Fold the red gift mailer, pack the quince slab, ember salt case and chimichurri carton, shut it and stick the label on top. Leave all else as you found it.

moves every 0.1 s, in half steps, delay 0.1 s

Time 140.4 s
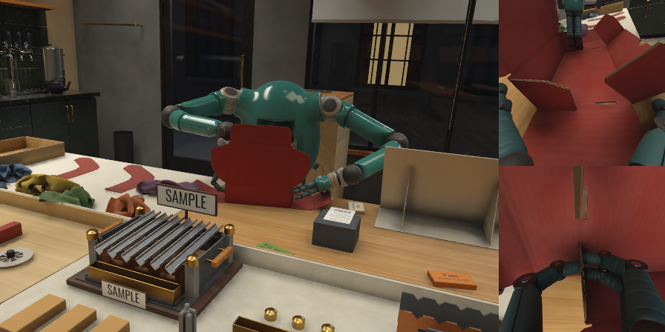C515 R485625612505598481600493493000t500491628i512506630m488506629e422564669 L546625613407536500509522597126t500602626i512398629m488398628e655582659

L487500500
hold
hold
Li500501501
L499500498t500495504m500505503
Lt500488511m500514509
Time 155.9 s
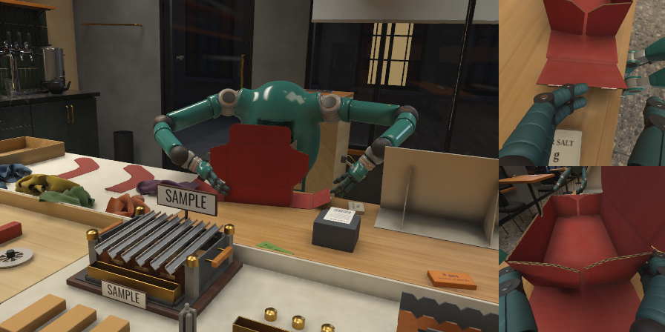C515 R489619621590542485483500401126t500412636i512589637m488586639e407579697 L586621607441579514514493599080t500599630i512502642m488502641e661554659

Li500506494m500505494
Lt500499500i500505494m500505494
L500502500t500498501i500504494m500504494
L499516503t500498501i500503494m500504494
L497534503t500497502i500503494m500503494
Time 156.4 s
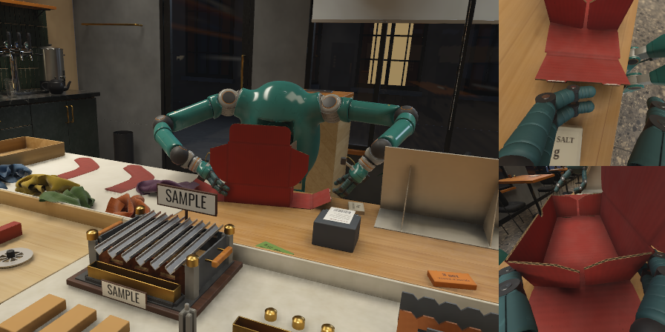C515 R489619621590542485483500401126t500412636i512589637m488586639e407579697 L587622607442580514513493599071t500599631i512510632m488511631e661554658

L495542504i500503494m500503494
L493540505i500502495
L473524507
L452508508
L441500508
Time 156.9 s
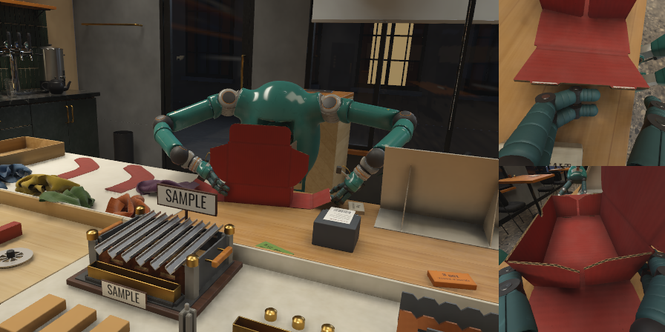C515 R489619621589542485483500401126t500412636i512589637m488586639e407579697 L582631608442580514514493599065t500596632i512514625m488514625e659559657

L443496507498502501500
L453474510490510501500
L467452507482520504500
Rt500508505i500496502m500488506 L475448507479528505500i500501500e495478493
L479460505479530505500
